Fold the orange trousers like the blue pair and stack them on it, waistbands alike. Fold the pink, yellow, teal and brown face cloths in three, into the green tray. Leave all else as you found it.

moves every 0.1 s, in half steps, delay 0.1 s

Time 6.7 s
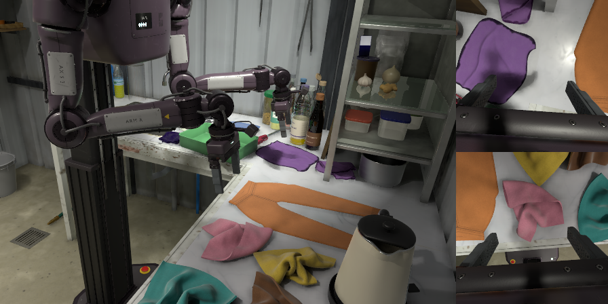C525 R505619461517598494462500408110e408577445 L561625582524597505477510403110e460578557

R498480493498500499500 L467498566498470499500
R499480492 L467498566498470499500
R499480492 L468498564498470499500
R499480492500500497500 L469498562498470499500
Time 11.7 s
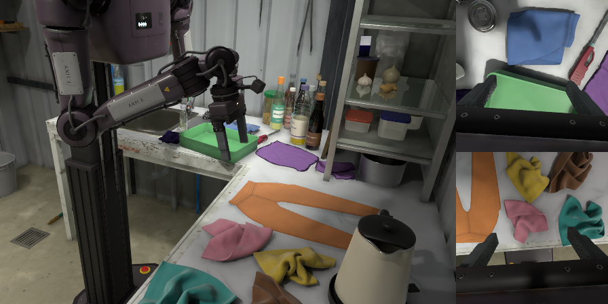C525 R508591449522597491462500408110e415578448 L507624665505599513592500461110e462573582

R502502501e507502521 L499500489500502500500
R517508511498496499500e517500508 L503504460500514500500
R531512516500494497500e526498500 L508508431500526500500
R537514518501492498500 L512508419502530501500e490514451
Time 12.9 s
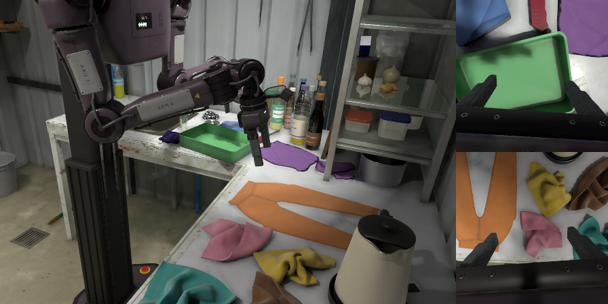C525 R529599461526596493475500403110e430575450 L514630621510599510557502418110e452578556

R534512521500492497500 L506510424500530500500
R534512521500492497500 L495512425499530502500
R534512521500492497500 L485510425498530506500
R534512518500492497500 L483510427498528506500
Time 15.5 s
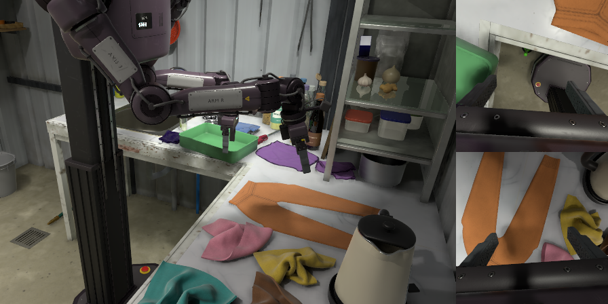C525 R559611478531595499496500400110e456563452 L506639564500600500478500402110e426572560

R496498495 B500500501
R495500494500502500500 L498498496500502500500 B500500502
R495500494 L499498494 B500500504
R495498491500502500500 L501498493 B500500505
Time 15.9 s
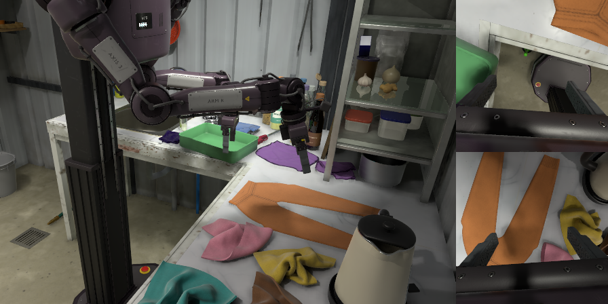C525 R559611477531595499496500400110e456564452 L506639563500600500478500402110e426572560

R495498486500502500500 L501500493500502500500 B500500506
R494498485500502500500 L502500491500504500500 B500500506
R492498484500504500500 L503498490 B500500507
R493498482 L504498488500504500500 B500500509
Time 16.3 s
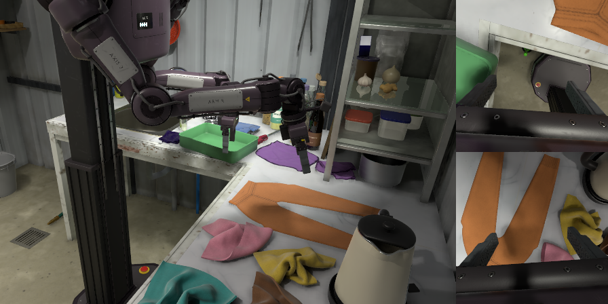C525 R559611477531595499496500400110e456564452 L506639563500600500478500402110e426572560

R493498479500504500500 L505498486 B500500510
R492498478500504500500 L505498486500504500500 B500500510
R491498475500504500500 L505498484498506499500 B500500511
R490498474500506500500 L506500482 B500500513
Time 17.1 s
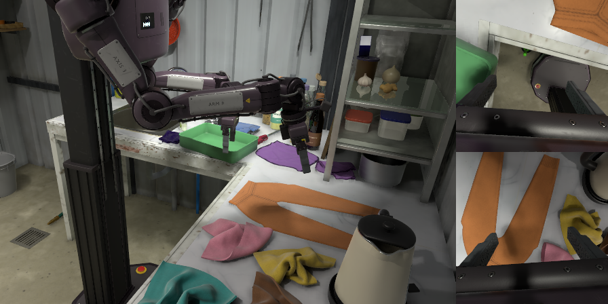C525 R559611477532595499495500400110e456567451 L506639563500600500478500402110e425574563

R489498466500506500500 L509498479500508500500 B500500517
R489496466500506500500 L511498476500508500500 B500500517
R487500462500508500500 L511498476500508500500 B500500518
R488500460500508500500 L511498476500508500500 B500500519
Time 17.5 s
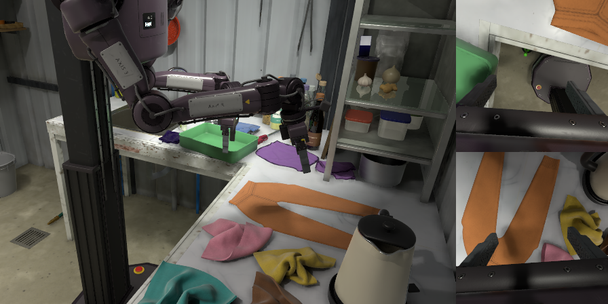C525 R559611477531595499496500400110e456569451 L506639563500600500478500402110e425574564

R488498460500508500500 L511498473500508500500 B500500520
R486498459500508500500 L512498474500508500500 B500500520
R486500459500508500500 L511500473500508500500 B500500521
R487498457500508500500 L512500471500508500500 B500500521
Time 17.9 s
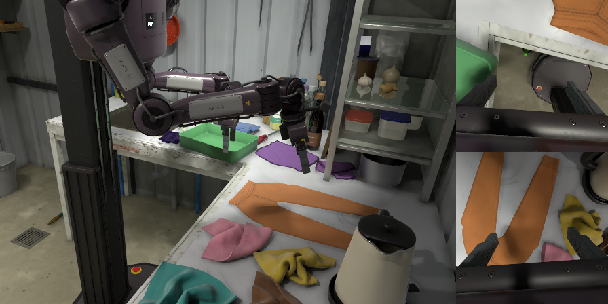C525 R559611477531595499496500400110e457571451 L506639563500600500478500402110e424575565

R486498456500510500500 L514498473498508499500 B500500522
R484498455500510500500 L515498471498508499500 B500500522
R485498453500508500500 L513498470500508500500 B500500523
R487500455500508500500 L513498470500510500500 B500500523
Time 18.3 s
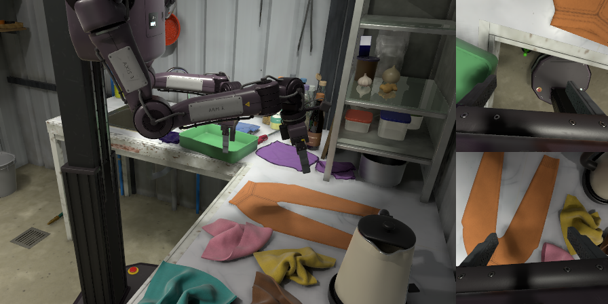C525 R559611477531595499496500400110e457572452 L506639563500600500478500402110e424576566

R485500453500510500500 L513498470500510500500 B500500523
R484500452500510500500 L515500471500510500500 B500500524
R485498453500510500500 L514500468500510500500 B500500524
R485498453500510500500 L514498468500510500500 B500500524
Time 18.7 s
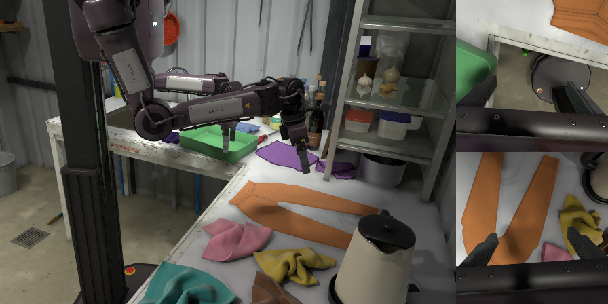C525 R559611477531595499496501400110e457574452 L506639563500600500478500402110e424577567

R485498451500510500500 L516498469501508498500 B500500524
R485498451497510500500 L513498470501508498500 B500500525
R484498452497510500500 L513498470498510499500 B500500525
R484500452500510500500 L516498469498510499500 B500500525
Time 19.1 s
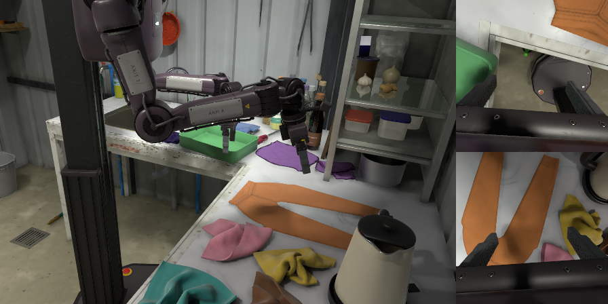C525 R559611477531595498496500400110e457575453 L506639563500600501479501402110e423577569

R487500452500510500500 L514500468500510500500 B500500524
R487500452500510500500 L514500468500510500500 B500500524
R485498451500510500500 L516498469500510500500 B500500524
R484498452500510500500 L516498469500510500500 B500500524
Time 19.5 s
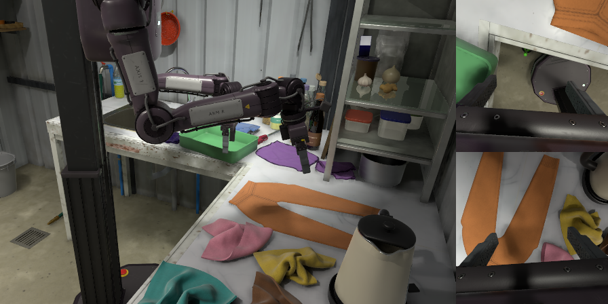C525 R559611477531595499496500400110e457576454 L506639563500600500478500402110e423578571

R484498455500510500500 L513498470500510500500 B500500524
R484500455500510500500 L513498470500510500500 B500500524
R487498455500508500500 L514500473498508499500 B500500523
R487498455500508500500 L514500473498508499500 B500500523
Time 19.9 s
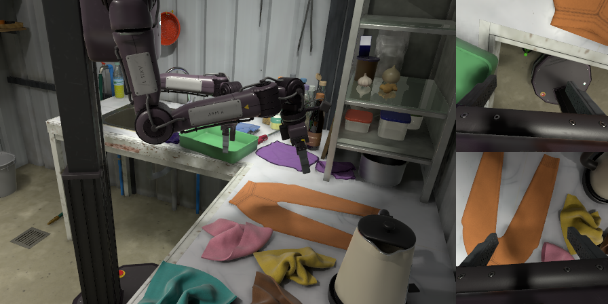C525 R559611477531595499496501400110e457577456 L506639563500600500478500402110e423578571

R486498456498510499500 L514498473500510500500 B500500523
R485500458498510499500 L512498471500510500500 B500500522
R487498457500508500500 L514498473500508500500 B500500521
R486498459500508500500 L512498474500508500500 B500500521
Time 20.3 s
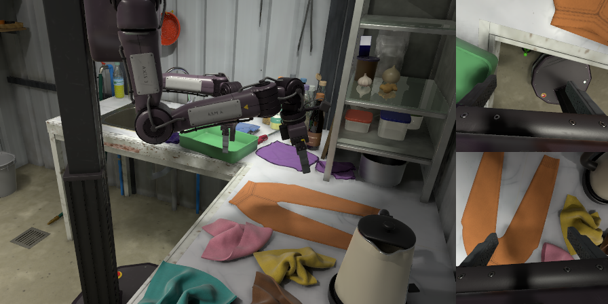C525 R559611477532595499496500400110e456577458 L506639563500600500478500402110e423578572

R488498460500508500500 L512498474500508500500 B500500521
R487498462500508500500 L512500474500508500500 B500500520
R488498463500508500500 L511500476498508499500 B500500519
R489498466500508500500 L510498477498508499500 B500500518
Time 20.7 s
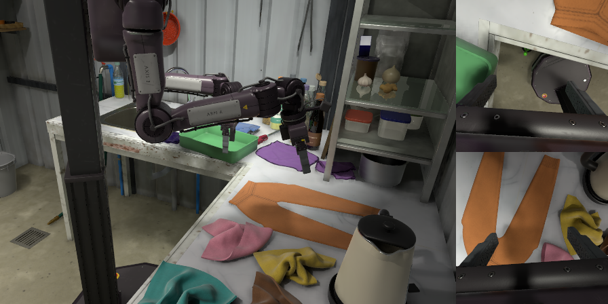C525 R559611478531595499496501400110e456578460 L506639563500600500478500402110e423577572

R489500466499508502500 L510498477500506500500 B500500518
R489498466500506500500 L510498480500506500500 B500500517
R489498469498506499500 L509498482500506500500 B500500516
R489498471498506499500 L507498481500506500500 B500500515
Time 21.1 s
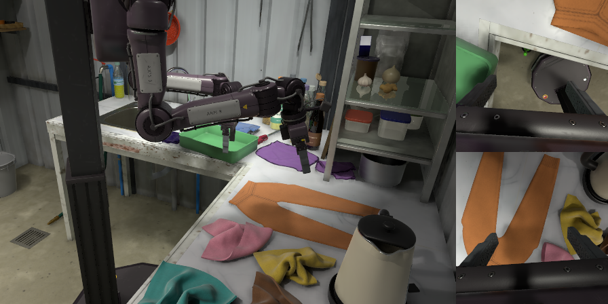C525 R559611477531595499496501400110e455578462 L506639564500600500479500402110e423577572

R491498473500506500500 L509498482501506498500 B500500515
R491498473500506500500 L508500483500506497500 B500500514
R491498475500506500500 L505500486498506499500 B500500513
R492498478500504500500 L505498486 B500500512
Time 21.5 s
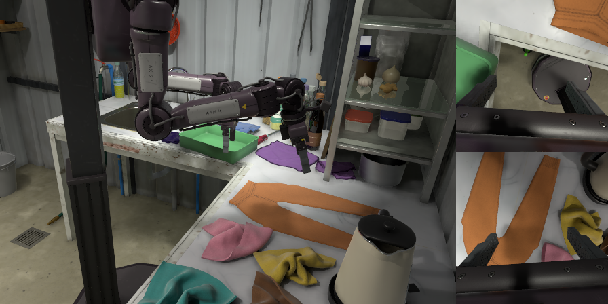C525 R559611477531595499496500400110e455578464 L506639564500600500478500402110e422577573

R492500478500504500500 L505498486500504500500 B500500511
R492500481500504500500 L504498488500504500500 B500500510
R493498482500504500500 L504498488500504500500 B500500509
R494496485 L503500490 B500500508
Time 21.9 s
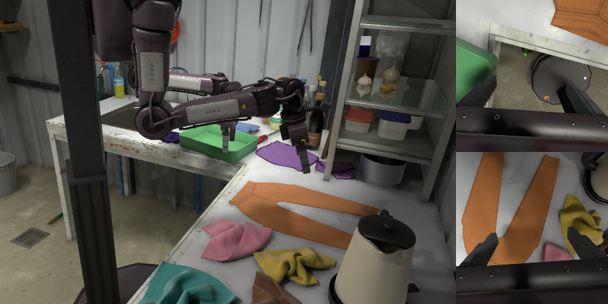C525 R559611478531595499496500400110e455578466 L506639564500600500479500402110e422576573

R494498488500502500500 L503500492500502500500 B500500507
R495498491 L502498494500504500500 B500500506
R496498492498502499500 L501498496 B500500505
R496498492 L500498497 B500500503
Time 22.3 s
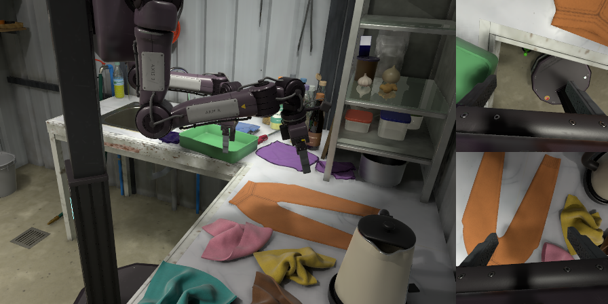C525 R559611478531595499497500400110e455578466 L506639564500600500478500402110e422576573

R495498494500502500500 L500498497 B500500502
B500500502
hold
hold
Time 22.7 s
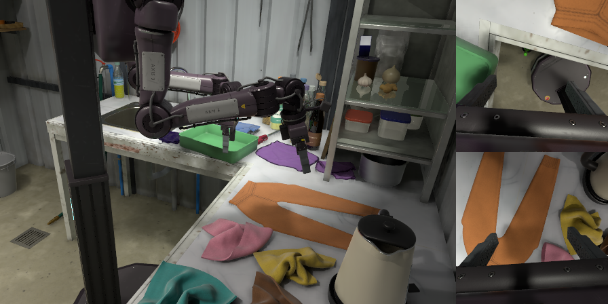C525 R559611478531595499496500400110e455578467 L506639564500600500479500402110e422576573

hold
R525516520500506497460 L523506490499504494460
R552532538499512494460 L547514478496506489460
R564540542499512492460 L557518476495508486460
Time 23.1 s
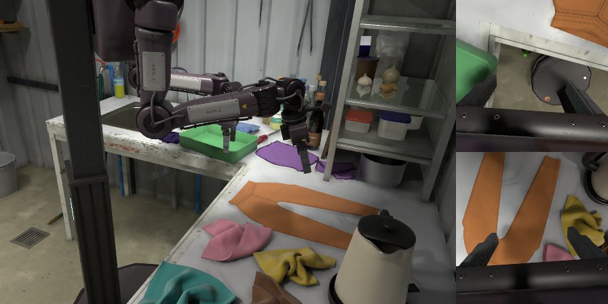C525 R563613481532595498493500400110e461577461 L510640562503600499477500403110e426575576

R564540542499512492500 L558518474495508486500
R561538542499514492500 L557518476495508486460
R559536541499514492460 L555516474495508486460
R559536541499512492460 L554514473494508485500
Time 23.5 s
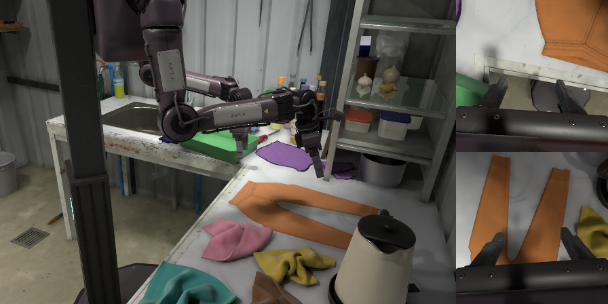C525 R577623490537593493483499402074e476574456 L523644557512599496471500404060e435571581

R561536542499512492500 L554514473494508485500
R560536544500512490500 L555516474495508486500
R561536542499512489500 L556516473495508486500
R561538542499514492500 L555514474497506485500
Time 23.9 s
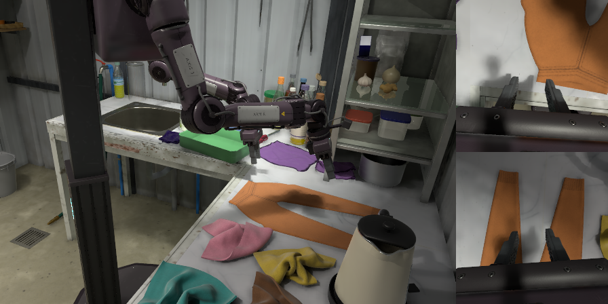C525 R591632499541590488473499404042e491570463 L536648551521597491465499406042e445566579

R557534541499512492500 L548512477495506486500
R532516527499506494500 L528506486496504492500
R507500511 L506500495
hold
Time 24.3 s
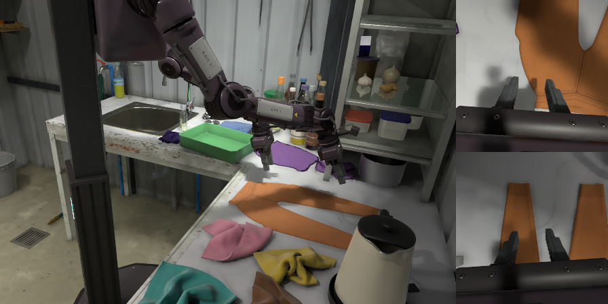C525 R602638505544588484467499406042e500565472 L545651547528595488462500408042e451563576

R494496501501500498500
L496498502501500498500
hold
R498498503
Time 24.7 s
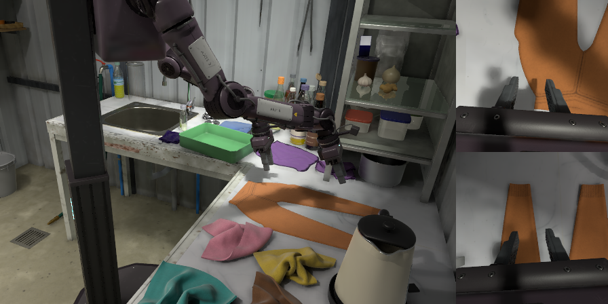C525 R601638505544588484467500406042e500565472 L545651546529595488462500408042e450563576

R495498506
L496496499
hold
hold
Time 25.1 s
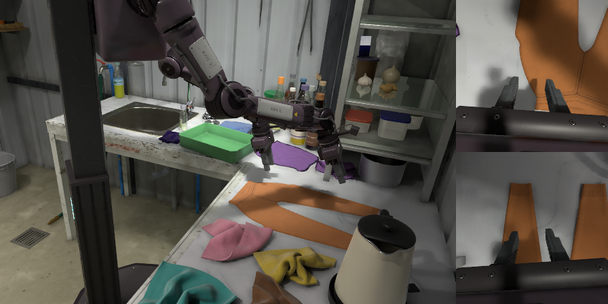C525 R601638506544588484467500406042e500566472 L545651546529595488462500408042e450563576

hold
R497496500
hold
Re507504501 L497496500e506504502
Re504514498 Le502514504
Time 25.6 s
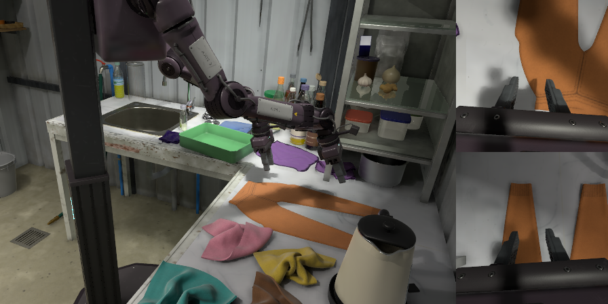C525 R601638506544588484467500406042e500566471 L545651546529595488462500408042e450564576

R497496500e504520498 Le499522504
Re504524498 Le499526504
Re502528497 Le499530504
Re502532497 Le498534503
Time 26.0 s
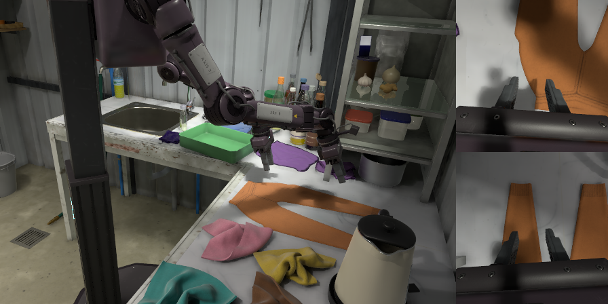C525 R601638506544588484467500406042e499572470 L545651546529595489462500408042e449571578

R497496500e502534497 Le498538503
Re504536498 Le499540502
Re504536498 Le500540500
Re507536498 Le503538500
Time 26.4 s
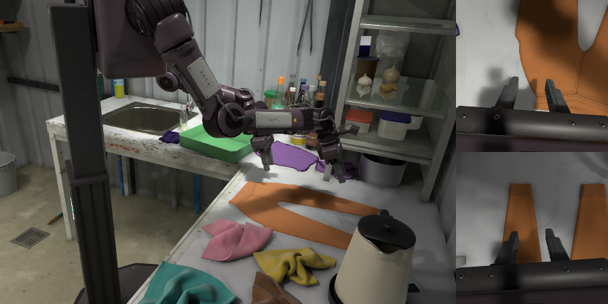C525 R601638506544588484467500406042e499581468 L545651546529595489462500408042e447580579

Re507536498 Le504538498
Re507536501 Le504540495
Re506536502 Le503540492
Re509536502 Le505538491
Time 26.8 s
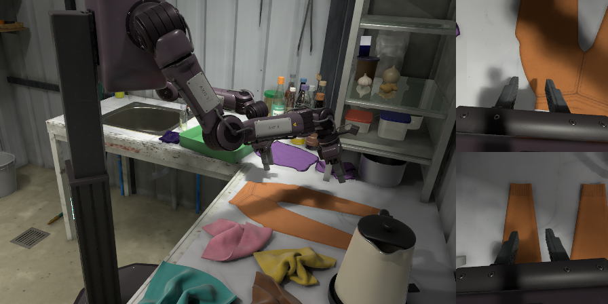C525 R601638506544588484467500406042e499590466 L545651546529595489462500408042e446590578

Re509532502 Le506536492
R497498500e508528503 Le507530491
Re508522503 Le507524491
Re508518503 L497500500e508518493
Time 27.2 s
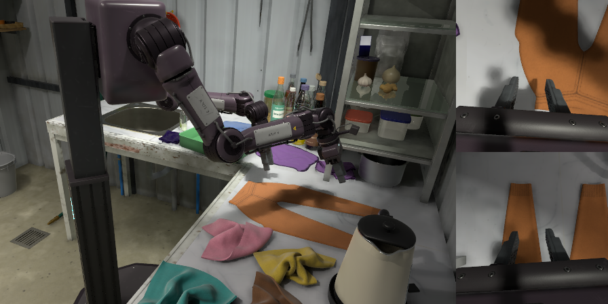C525 R601638506544588485467500406042e500597466 L545651546529595488462500408042e446597576

Le506512495
R497500500
hold
hold
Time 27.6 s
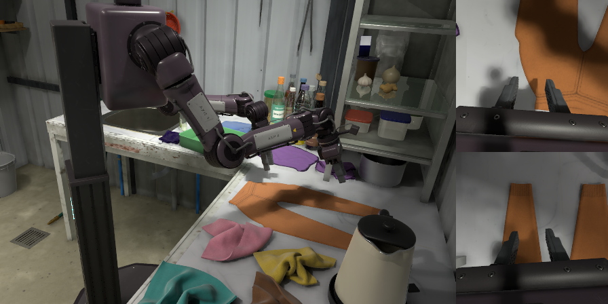C525 R601638506544588484467500406042e500598466 L545651546529595488462500408042e446599576

hold
hold
R497504500e506508505 L497506500e506508499
R497518500e506524505 L497520500e506522499
R497534500e504536505 L497534500e506534499
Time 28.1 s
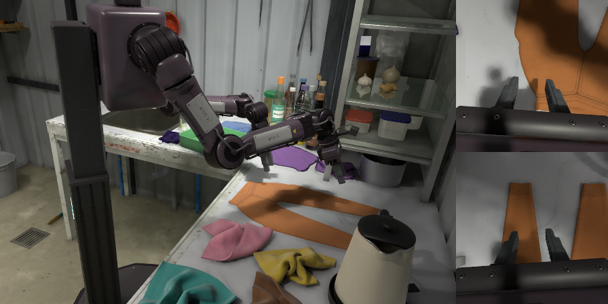C525 R601640506544588484467500406042e500601466 L545653546529595489462500408042e447602576

R497544500e504538505 L499544502e504538501
R497546500e504538505 L499546502e505536504
R497540500e505536504 L496540502e506536502
R496526502e505536504 L496526502e505536496
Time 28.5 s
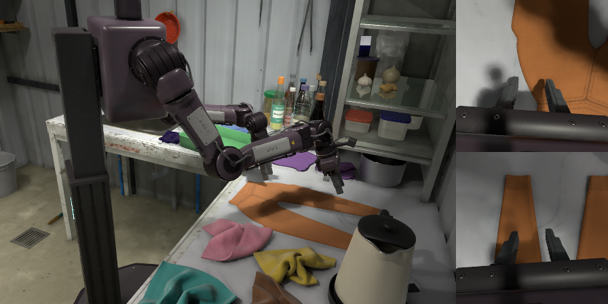C525 R601650506544588484467500406042e500610466 L545663546529595488462500408042e447611576

hold
R497498500
hold
hold
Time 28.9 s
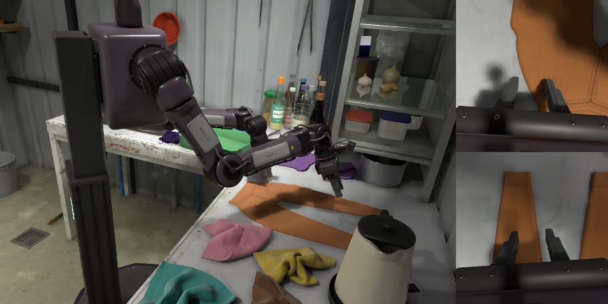C525 R601652506544588484467500406042e500613466 L545664546529595489462500408042e446614575

hold
R527512508498502499500 L499500502499500502500
R558524517498504496500 L498502499500500503500
R570528521499504494500 L500502500
R567528519499504494500 L500500500500502503500
